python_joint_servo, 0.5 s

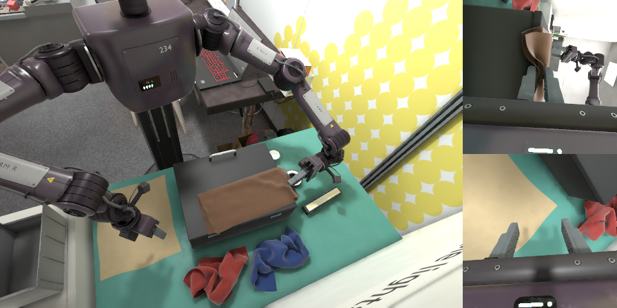R joints 103 61 -118 113 -56 1 12, 460 -216 133, 14 24 -96, 77 58 25, 61. L joints 67 41 -101 35 -50 91 100, 559 266 132, 2 -99 -16, 1 -16 99, 12. Torso joints 751. Base. Camera 741 -161 848, -46 36 -82, 55 83 6
right.servo_j([1.791, 1.069, -2.066, 1.976, -0.976, 0.024, 0.216])
right.gripper.move(0.061)
left.servo_j([1.177, 0.710, -1.766, 0.610, -0.880, 1.589, 1.747])
left.gripper.move(0.012)
torso.move(0.751)
base.move(0.000, 0.000, 0.000)

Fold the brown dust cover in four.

right.servo_j([1.791, 1.069, -2.067, 1.975, -0.976, 0.024, 0.216])
left.servo_j([1.182, 0.712, -1.769, 0.612, -0.882, 1.591, 1.750])
left.gripper.move(0.027)
